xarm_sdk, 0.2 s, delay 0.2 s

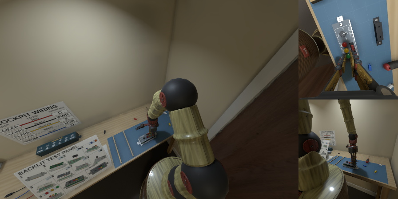R 416 -47 921, 0 -1 -100, 98 -19 0, 14. Base. Camera 52 155 1771, 64 -30 -71, -43 -90 0
arm.set_servo_cartesian([416.3, -47.4, 920.6, 179.9, 0.3, 79.1])
arm.set_gripper_position(90)
base.move(0.0, 0.0, 0.0)

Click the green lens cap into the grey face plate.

arm.set_servo_cartesian([414.8, -46.2, 924.5, 179.9, -0.1, 79.2])
arm.set_gripper_position(186)
base.move(0.0, 0.1, 0.0)
